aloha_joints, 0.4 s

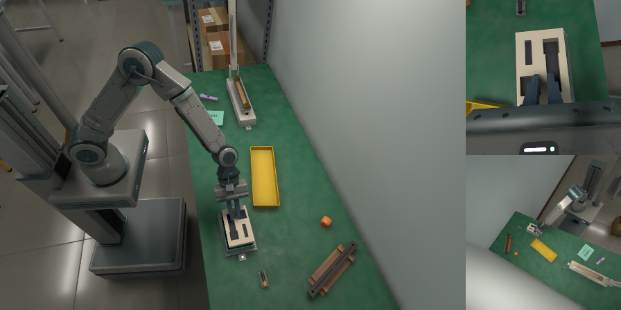R joints -10 37 -28 111 141 -25 106, 550 -224 71, 12 -56 -82, -99 -15 -4, 11. Torso joints 496. Base. Camera 520 -583 888, 4 61 -79, 100 -6 0
[-0.174, 0.650, -0.488, 1.945, 2.455, -0.440, 1.844, 0.10, 0.496, 0.000, 0.000, 0.000]

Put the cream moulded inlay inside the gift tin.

[-0.174, 0.663, -0.497, 1.954, 2.446, -0.418, 1.855, 0.07, 0.496, 0.000, 0.000, 0.000]
